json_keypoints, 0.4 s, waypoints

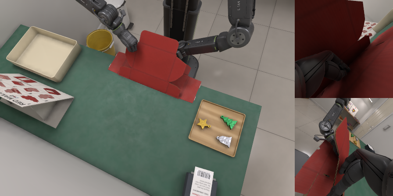R 328 -111 138, 0 0 -100, 24 97 0, 45, tips 18 -26 96, 16 27 95, 4 36 96, -9 35 93, -17 32 78. L 368 21 11, 63 -29 -72, -65 30 -70, 0, tips 11 -40 101, 21 -40 105, 3 -43 106, -10 -39 102, -24 -40 92. Base. Camera 778 244 869, -29 -22 -93, -40 91 -9
{"right": {"points": [328.0, -111.3, 257.6, 320.1, -142.7, 137.5, 336.0, -79.3, 137.7], "thumb": [18.3, -26.3, 95.8], "index": [15.6, 27.1, 94.7], "middle": [3.8, 36.2, 96.0], "ring": [-8.8, 35.1, 92.9], "little": [-16.6, 32.2, 78.3]}, "left": {"points": [291.9, 55.4, 97.0, 361.2, 23.6, 3.9, 374.2, 17.5, 17.8], "thumb": [11.0, -40.0, 101.2], "index": [20.7, -40.0, 104.9], "middle": [3.3, -43.3, 106.0], "ring": [-10.4, -38.7, 102.1], "little": [-23.6, -39.7, 92.0]}, "base": [0.0, 0.0, 0.000]}

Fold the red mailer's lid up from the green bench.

{"right": {"points": [397.5, -111.8, 300.6, 381.1, -144.4, 180.6, 413.4, -78.4, 180.7], "thumb": [18.5, -26.1, 95.3], "index": [18.3, 45.8, 101.0], "middle": [3.7, 35.9, 95.9], "ring": [-8.5, 35.6, 93.1], "little": [-16.6, 32.1, 78.2]}, "left": {"points": [291.5, 55.8, 96.0, 360.4, 24.1, 2.5, 373.5, 18.0, 16.3], "thumb": [12.0, -41.6, 100.9], "index": [17.7, -36.0, 102.9], "middle": [3.5, -39.8, 104.2], "ring": [-9.9, -36.9, 101.2], "little": [-23.5, -39.7, 92.0]}, "base": [-0.1, -0.1, 0.000]}
